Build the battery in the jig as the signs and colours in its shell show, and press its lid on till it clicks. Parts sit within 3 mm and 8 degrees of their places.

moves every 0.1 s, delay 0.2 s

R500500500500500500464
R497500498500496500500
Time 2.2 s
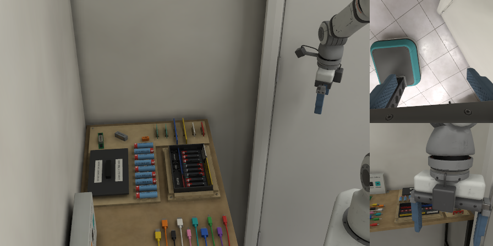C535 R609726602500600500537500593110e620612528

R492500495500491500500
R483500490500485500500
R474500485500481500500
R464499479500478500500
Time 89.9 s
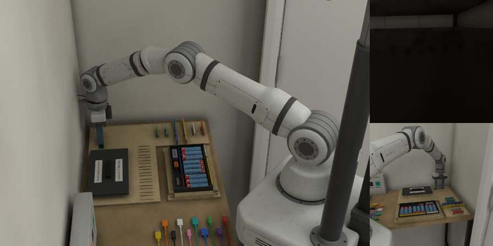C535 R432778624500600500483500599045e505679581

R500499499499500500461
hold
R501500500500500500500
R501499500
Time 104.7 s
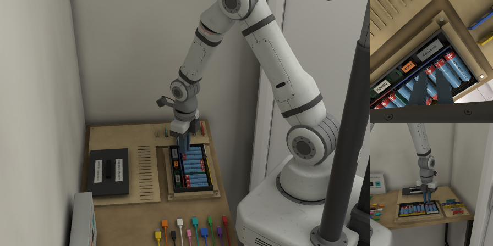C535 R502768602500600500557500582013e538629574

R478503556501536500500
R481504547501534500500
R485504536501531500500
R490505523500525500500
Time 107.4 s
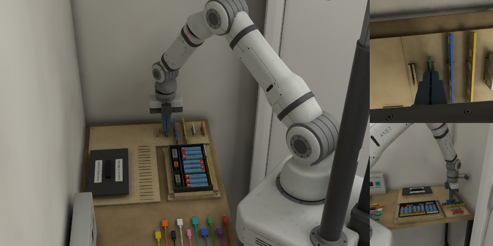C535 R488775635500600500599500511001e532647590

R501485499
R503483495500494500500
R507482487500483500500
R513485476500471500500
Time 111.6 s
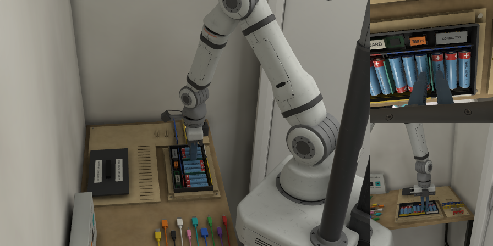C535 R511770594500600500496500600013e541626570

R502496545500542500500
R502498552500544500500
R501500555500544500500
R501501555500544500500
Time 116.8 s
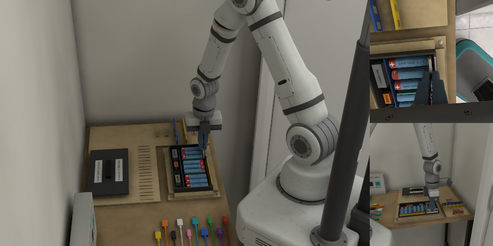C535 R519771602500600500599500510003e545626576

R501503500
hold
hold
hold
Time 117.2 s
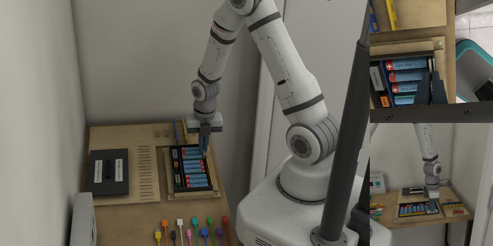C535 R520772602500600500599500510003e545627576

R500500500500500500510
hold
hold
hold
R500498500
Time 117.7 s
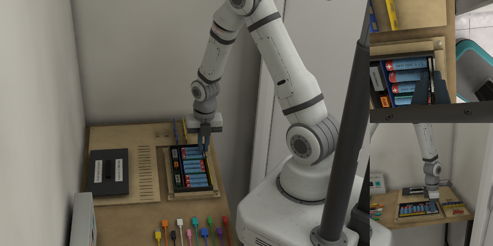C535 R520772602500600500599500510012e545627576

R500494500
R498490503
R495489510
R490491521
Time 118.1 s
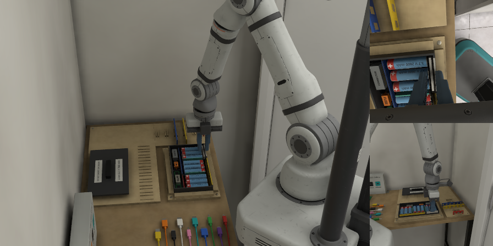C535 R520770603500600500599500510013e546626575

R485494531
R480498539
R477501545
R478503544
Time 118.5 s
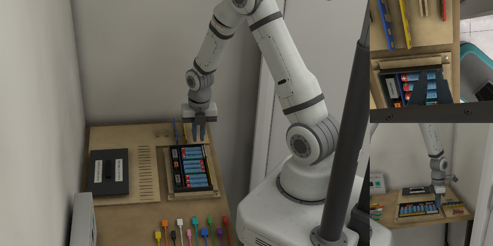C535 R514767615500600500599500510013e545628579

R482505537
R488507525
R493507515
R496505507
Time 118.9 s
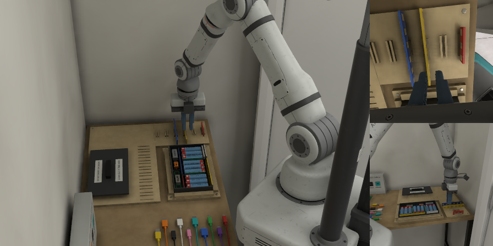C535 R506769630500600500599500510013e541636587

hold
R500500500
hold
hold
R500505500500499500503
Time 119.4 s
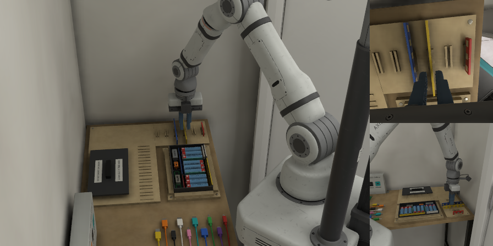C535 R505771632500600500599500510013e541638588

R500509500
R500510500
R500508500
hold
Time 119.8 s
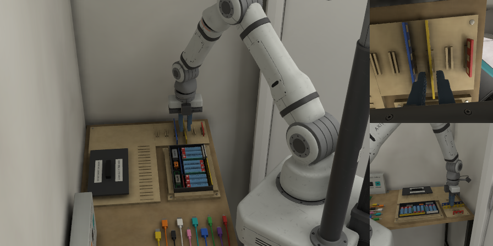C535 R505774632500600500599500511016e540639589

hold
hold
R501500500500500500484
hold
hold
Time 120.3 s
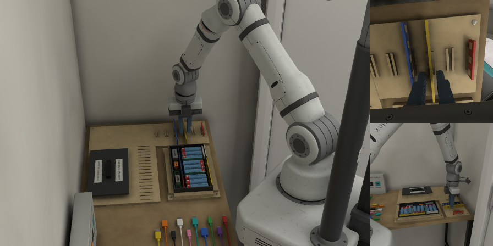C535 R505775632500600500599500511016e539640590

hold
hold
hold
R500496500
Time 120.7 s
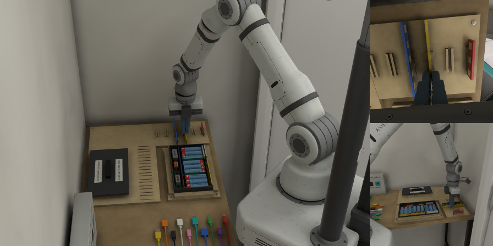C535 R505775632500600500599500511003e539640590

R500489499
R501484494
R504483486
R508486474
R511488461
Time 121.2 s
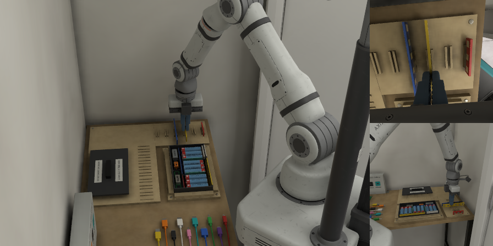C535 R505770630500600500599500511003e541636586

R514490450
R516493444
R517496442
R517497441
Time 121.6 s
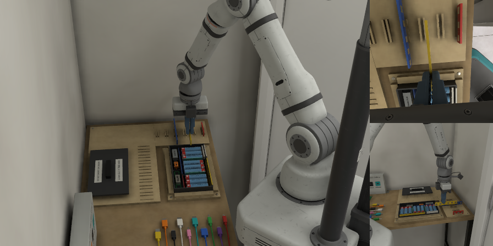C535 R510765613500600501599500511003e545626575

R517499441
R516501442
R514503449
R512504458
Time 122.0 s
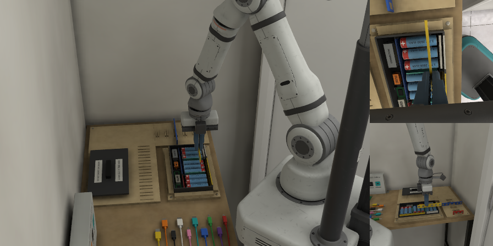C535 R518765588500600501599500511003e547620563

R509505471
R505506482
R502505491
hold
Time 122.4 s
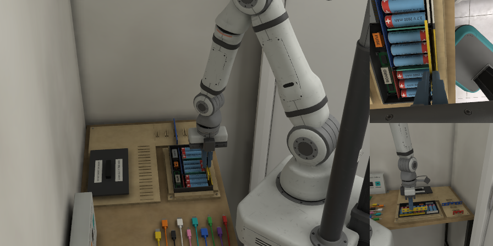C535 R523766573500600500599500511003e546619558

hold
hold
R501502500
R501505500
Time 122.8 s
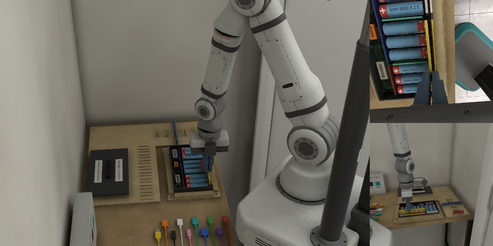C535 R523767571500600500599500511003e545619558

R501507500
R500507501
R501506500
R502505500
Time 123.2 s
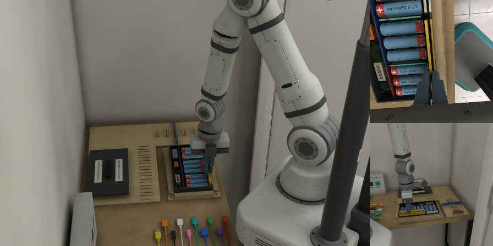C535 R523769571500600500599500511003e543621559

R501504500
R500503500
R500502500
hold
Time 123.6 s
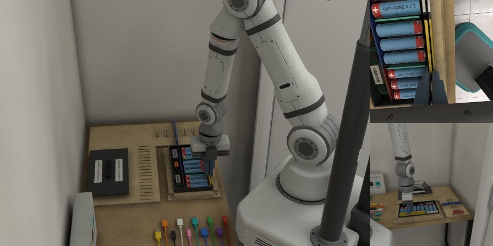C535 R524772571500600500599500511003e541622561

R500500500500501500500
hold
hold
R501500500500500500510
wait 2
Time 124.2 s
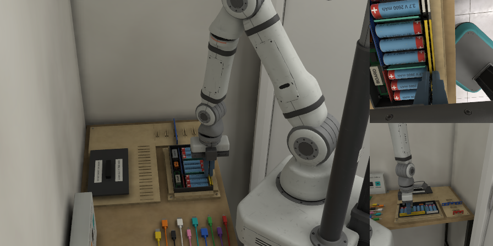C535 R524772571500600500599500510006e541622561

R500500500
hold
R500496500
R499492501
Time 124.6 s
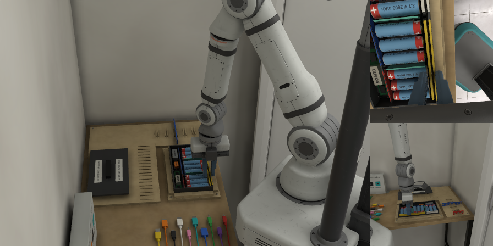C535 R524772571500600500599500510013e541622561

R496490508
R492491519
R487493532
R482495542
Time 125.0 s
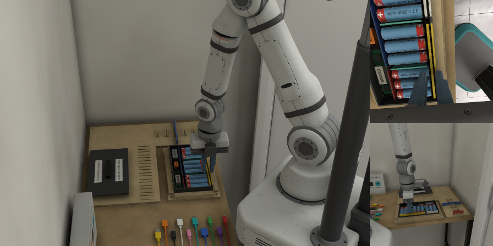C535 R522768575500600500599500510013e544620560

R478497551
R475498557
R474500559
R475501559
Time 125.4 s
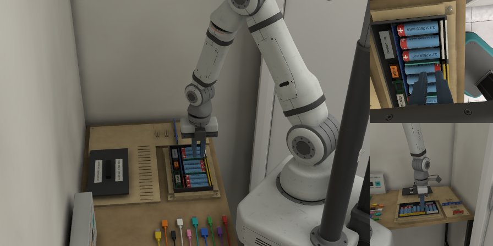C535 R513767595500600500599500510013e544624569

R475503558
R476504555
R480505546
R484505536
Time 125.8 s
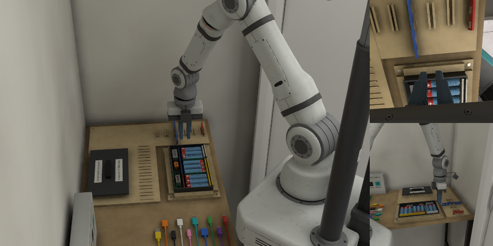C535 R502768619500600499599500510013e539633581

R490505524
R494505514
R498503506
hold
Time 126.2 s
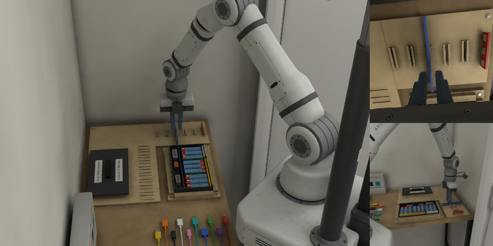C535 R497771631500600500599500510013e537639587

hold
hold
R500505500500500500503
R500509500500499500500
R500510500
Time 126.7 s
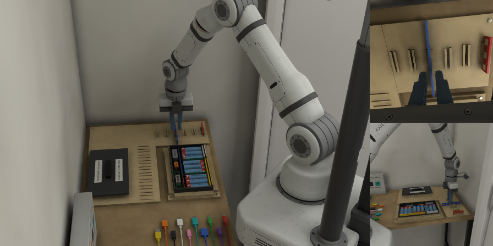C535 R497771631500600500599500510013e536640588

R500508500
hold
hold
hold
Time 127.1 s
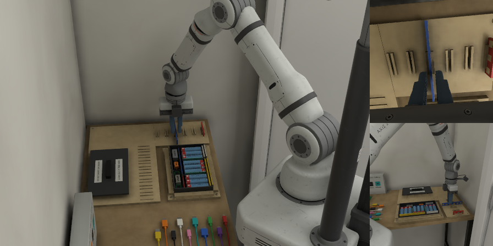C535 R497775631500600500599500511013e535642589

hold
hold
R500500500500500500484
hold
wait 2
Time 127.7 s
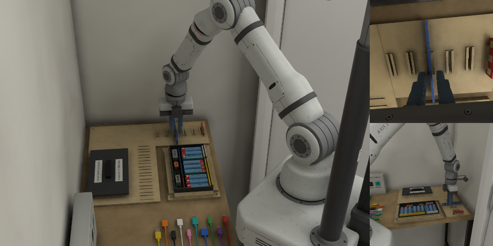C535 R497775631500600500599500511011e535642589

hold
hold
R500496500
R500490500
R501484495
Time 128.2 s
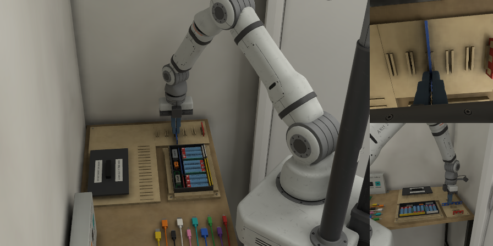C535 R497775631500600500599500511003e535642589

R502482488
R503484476
R504487464
R506490454
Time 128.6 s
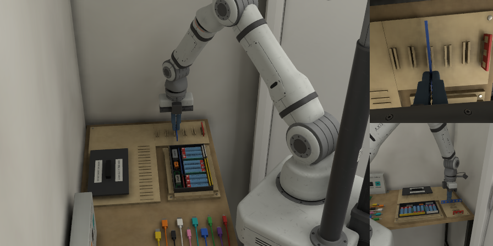C535 R497768628500600500599500511003e538636584

R507492449
R506495447
R506498446
R506502451
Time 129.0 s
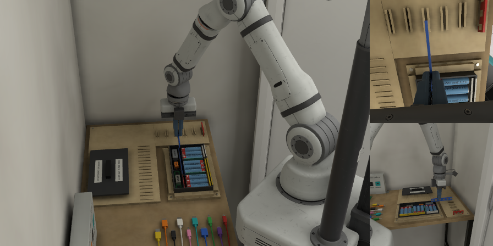C535 R500764609500600500599500511003e540628572

R505504461
R504506473
R502506484
R501505492
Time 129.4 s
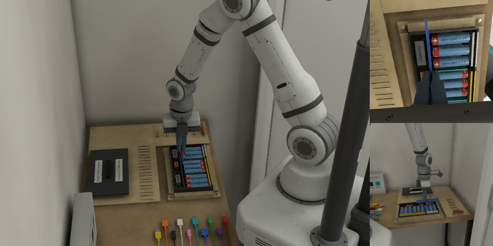C535 R502765590500600500599500511003e539625564

hold
hold
hold
R501503500
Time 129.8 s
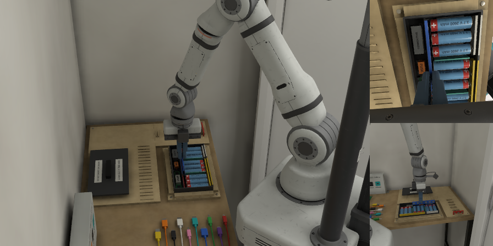C535 R503767587500600500599500511003e538625564

R501506501
R500508501
R500508500
R499506500
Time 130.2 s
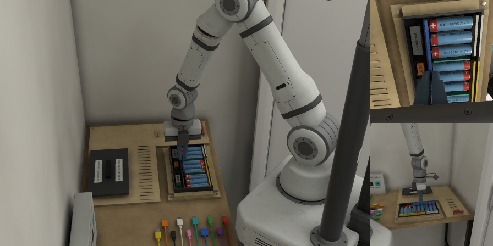C535 R503769587500600500599500511003e537626565

R499505500
R499506500
R499507500
hold
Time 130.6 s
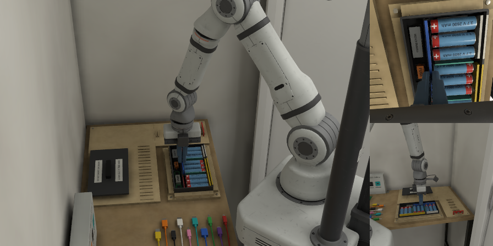C535 R503772587500600500599500511003e535628566

R500501500
hold
hold
R500500500500500500510
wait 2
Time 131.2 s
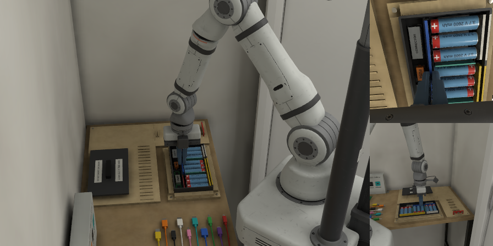C535 R503773587500600500599500511003e534629566

hold
hold
hold
R500498500
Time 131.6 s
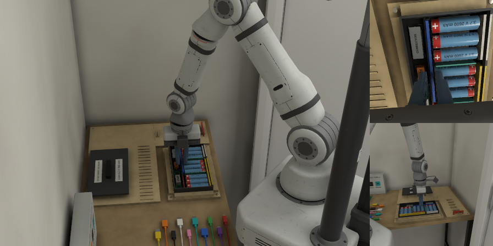C535 R503773587500600500599500511012e534629566

R500494500
R502490505
R505489513
R510491527
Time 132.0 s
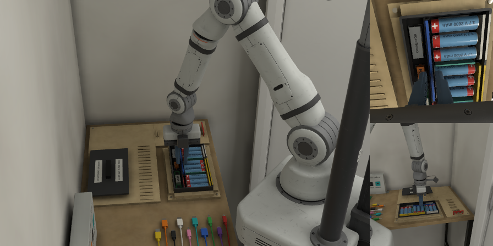C535 R503771587500600500599500511013e536627566

R514494540
R518496551
R521497559
R523499562
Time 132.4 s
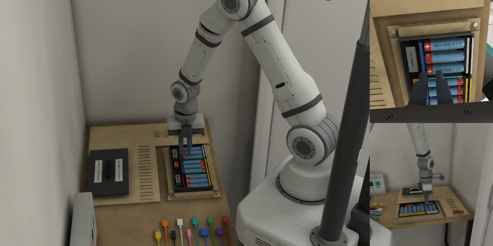C535 R507768600500600500599500511013e541627573

R523501562
R520503557501501500500
R516505546
R512506533
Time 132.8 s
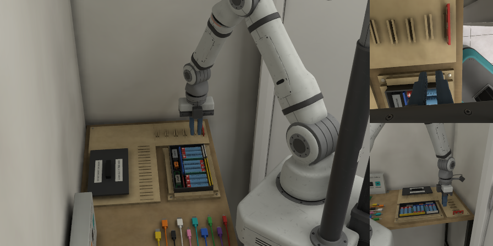C535 R516768626500600499599500511013e548632586

R507506520
R504504510
R501502503
hold
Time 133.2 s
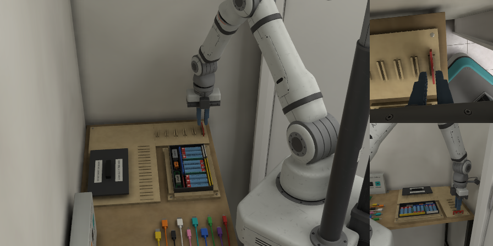C535 R520770638500600500599500510013e549636592

hold
hold
R500505500500500500503
R499509500
R499510500
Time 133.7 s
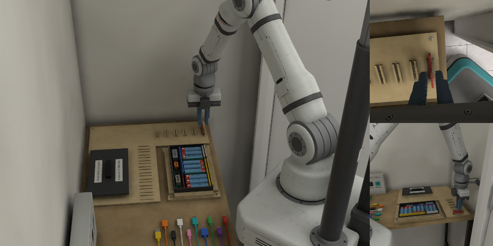C535 R520771638500600500599500510013e549636593

R500507500
R500504500
hold
R500500500
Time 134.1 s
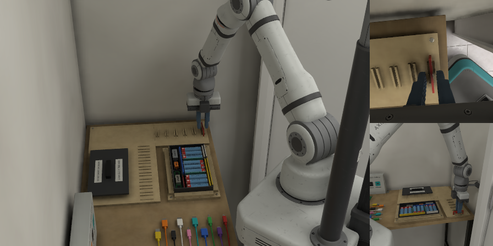C535 R520775639500600500599500510016e548638594

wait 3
R500500500500499500484
hold
R500500500500500500500
hold
